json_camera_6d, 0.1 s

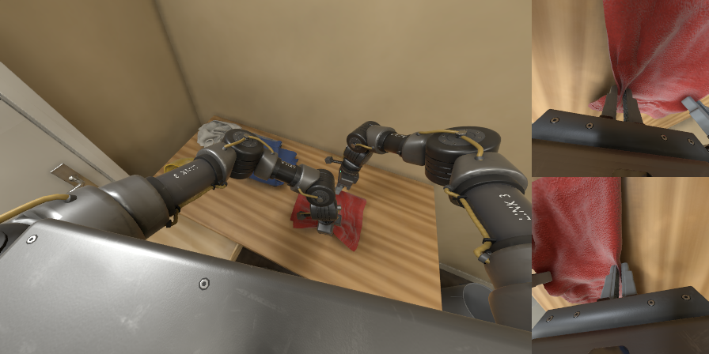R 315 60 781, -7 69 72, 35 -66 67, 7. L 249 186 693, 37 45 81, 29 -89 36, 12. Base. Head 12 56. Camera 1534, 0 -56 -83
{"right": {"position": [0.315, 0.060, 0.781], "rotation": [-0.934, -0.296, 0.202, 0.353, -0.656, 0.667], "gripper": 0.007}, "left": {"position": [0.249, 0.186, 0.693], "rotation": [-0.882, -0.100, 0.460, 0.290, -0.886, 0.363], "gripper": 0.012}, "base": [0.000, 0.000, 0.000], "head": [0.209, 0.979]}

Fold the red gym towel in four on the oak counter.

{"right": {"position": [0.316, 0.048, 0.763], "rotation": [-0.933, -0.296, 0.205, 0.356, -0.666, 0.655], "gripper": 0.006}, "left": {"position": [0.248, 0.173, 0.675], "rotation": [-0.885, -0.099, 0.455, 0.291, -0.881, 0.373], "gripper": 0.009}, "base": [0.000, 0.000, 0.000], "head": [0.211, 0.976]}
